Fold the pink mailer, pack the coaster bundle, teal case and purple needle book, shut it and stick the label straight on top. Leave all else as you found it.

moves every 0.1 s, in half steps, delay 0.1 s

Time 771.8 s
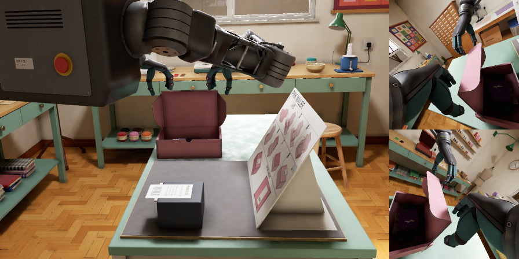C518 R521581618488598513421483559060t515509624i521584625m504584625r488585622e553542511 L467580619512598512417517447060t515490625i521416625m504416626r488414622e350531586

R474530482505508503500 L524534477506490494500
R464516475509510505500 L534520472509488494500
R466512472512508507500 L533514469511490493500e525528497
R477516460520502510500t501501500 L520516460518496490500
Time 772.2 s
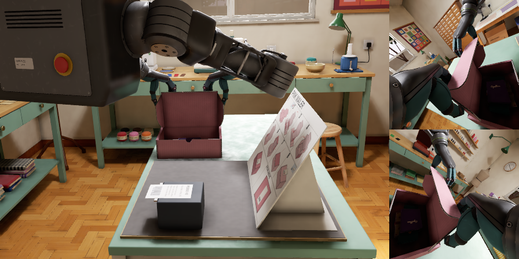C518 R517589614486597519425477562061t514508624i521584625m504584625r488585622e554548504 L471588615515597518421523443061t514492625i521416625m504416626r488414622e353539585

R491522454528496512500 L505522454526504485500
R499530448531490514500t502502500 L496528449529508483500t502498500
R500534451529488513500 L494534449529510483500
R503538457529486513500e490540444 L492536455528514485500
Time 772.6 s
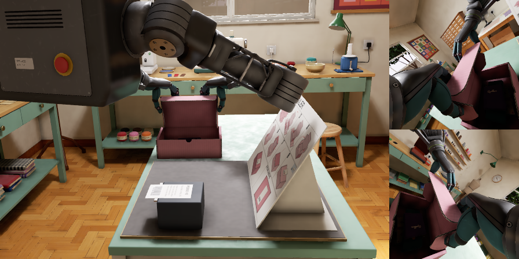C518 R514592606478591535426461555062t514508624i520585625m504584625r488585622e557554490 L474592607524591533424539448062t514492624i521416625m504416626r488414622e352547581

R505542461528486512500t502502501i501499500 L492540460528516485500t502497500
R506544464529484511500 L491544464529518487500e472544462
R505544468527484510500t502502501i501498500 L492546467526516488500e476538462
R503530480517488506500t502502500 L494530480516512493500
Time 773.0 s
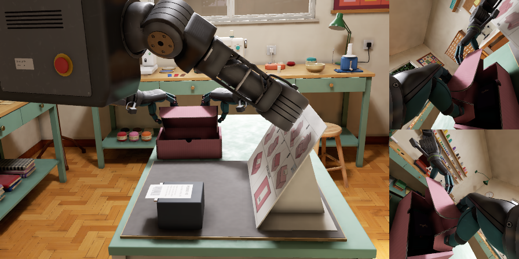C518 R515600598466580549426445538061t515509625i521586625m504584625r488585622e554563480 L473599599537580547424555466061t515491624i521415625m504416626r488414622e346557573

Rt501501500r500496500
Rt500505500i500497500m500498500r500494500 L501500503
Rt500509499i499494500m500497499r500495500
hold
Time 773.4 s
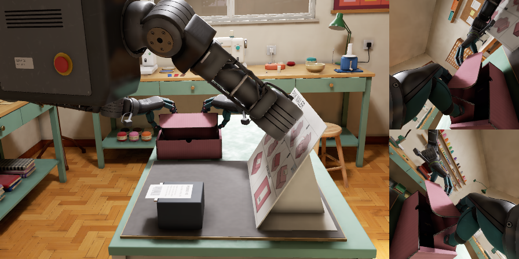C518 R515603596461575553426440530060t516510625i521585625m504584625r488582622e551566478 L472602596542575551424560474061t516491624i521415625m504416626r488414622e344560570

Rt500506499m500497500r500498500 Li501502501
Rt500503500r500496500
Rt500501500i501496500m500498501 Li501502500
R506488499497504501500t499500500 L495492504497494501500i500502500
